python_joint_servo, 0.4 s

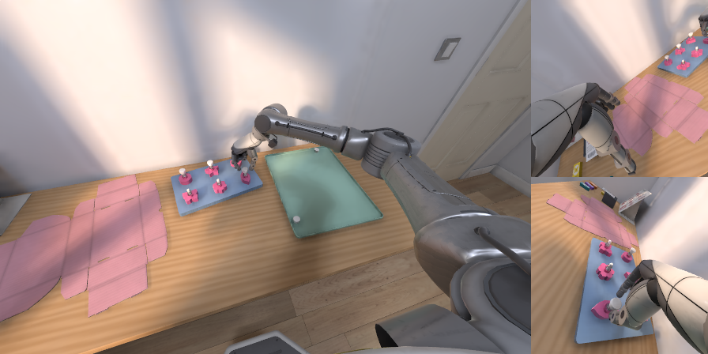R joints 64 42 -59 87 90 -59 -26, 707 -89 85, 0 0 -100, 25 97 0, 17, tips 15 27 134, 16 73 136, 7 48 69, -12 46 61. L joints -31 79 62 139 89 -86 33, 380 500 325, 0 0 -100, -100 0 0, 104, tips 9 10 133, 25 -112 135, 7 -113 135, -11 -113 131. Torso joints 654. Base. Head -15 44. Camera 133 -19 596, 69 -18 -70, -26 -97 0
right.servo_j([1.119, 0.735, -1.024, 1.513, 1.576, -1.030, -0.457])
right.gripper.move(0.017)
right.move_thumb(0.015, 0.027, 0.134)
right.move_index(0.016, 0.073, 0.136)
right.move_middle(0.007, 0.048, 0.069)
right.move_ring(-0.012, 0.046, 0.061)
left.servo_j([-0.542, 1.380, 1.081, 2.426, 1.554, -1.494, 0.581])
left.gripper.move(0.104)
left.move_thumb(0.009, 0.010, 0.133)
left.move_index(0.025, -0.112, 0.135)
left.move_middle(0.007, -0.113, 0.135)
left.move_ring(-0.011, -0.113, 0.131)
torso.move(0.654)
base.move(0.000, 0.000, 0.000)
head.move(-0.259, 0.774)

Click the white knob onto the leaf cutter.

right.servo_j([1.134, 0.738, -1.015, 1.511, 1.587, -1.045, -0.454])
right.gripper.move(0.016)
right.move_thumb(0.014, 0.027, 0.134)
right.move_index(0.016, 0.074, 0.136)
right.move_middle(0.007, 0.047, 0.077)
right.move_ring(-0.011, 0.044, 0.069)
